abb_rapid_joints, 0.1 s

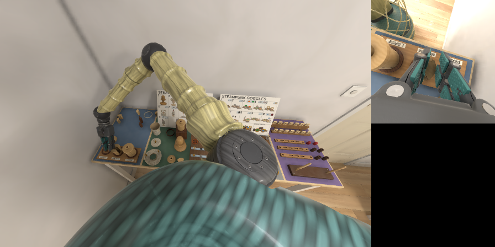R joints 97 24 46 84 -31 -51 -101, 728 -33 103, -36 44 -82, 82 57 -5, 20. Torso joints 807. Base. Camera 97 -59 848, 38 -47 -79, -78 -63 0
MoveAbsJ [97.4,24.2,45.9,84.3,-31.1,-51.4,-101.2], vmax, fine, tool0;
g_MoveTo 20.4;
Set_torso [807.3];
Set_base [0.0,0.0,0.0];

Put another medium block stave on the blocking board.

MoveAbsJ [97.1,24.1,45.8,84.3,-31.1,-51.1,-101.4], vmax, fine, tool0;
g_MoveTo 13.9;
Set_base [0.1,0.0,0.0];
